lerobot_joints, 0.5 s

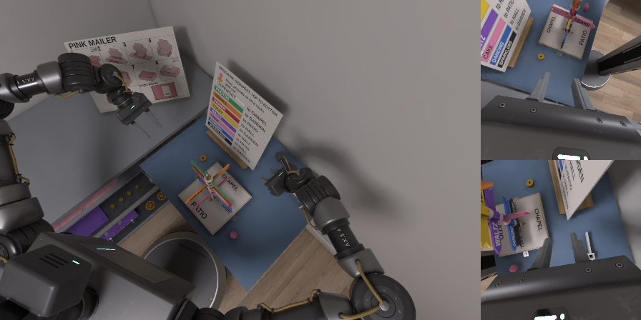R joints 123 50 -123 109 -42 21 -90, 551 -248 175, 21 50 -84, 92 -40 0, 36. L joints 123 40 -115 98 -53 48 -122, 518 190 245, -15 -56 -82, -97 25 1, 44. Torso joints 600. Base. Camera 264 -249 961, 36 14 -92, 40 -91 2
{"right_j1.pos": 122.9, "right_j2.pos": 50.4, "right_j3.pos": -123.4, "right_j4.pos": 109.1, "right_j5.pos": -42.1, "right_j6.pos": 20.7, "right_j7.pos": -90.5, "right_grip.pos": 33, "left_j1.pos": 123.1, "left_j2.pos": 40.4, "left_j3.pos": -114.7, "left_j4.pos": 97.7, "left_j5.pos": -52.6, "left_j6.pos": 48.4, "left_j7.pos": -121.8, "left_grip.pos": 40, "t1.pos": 600.3, "forward.pos": 0.0, "left.pos": 0.0, "turn_left.pos": 0.0}

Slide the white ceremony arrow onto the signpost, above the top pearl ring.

{"right_j1.pos": 107.1, "right_j2.pos": 58.6, "right_j3.pos": -123.0, "right_j4.pos": 97.4, "right_j5.pos": -30.1, "right_j6.pos": 23.2, "right_j7.pos": -106.9, "right_grip.pos": 40, "left_j1.pos": 123.1, "left_j2.pos": 40.5, "left_j3.pos": -114.8, "left_j4.pos": 97.8, "left_j5.pos": -52.6, "left_j6.pos": 48.4, "left_j7.pos": -121.9, "left_grip.pos": 40, "t1.pos": 600.7, "forward.pos": 0.0, "left.pos": 0.0, "turn_left.pos": 0.0}
